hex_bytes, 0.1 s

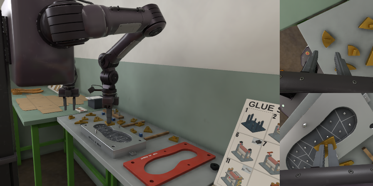R -138 314 925, 0 100 0, 2 0 100, 7. L -408 327 1160, 0 100 0, 99 0 16, 38. Base. Camera 399, 1 19 98, 100 -3 0

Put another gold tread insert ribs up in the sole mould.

8BB83F8137F780C710FFF8047FE802800800800A87800800800
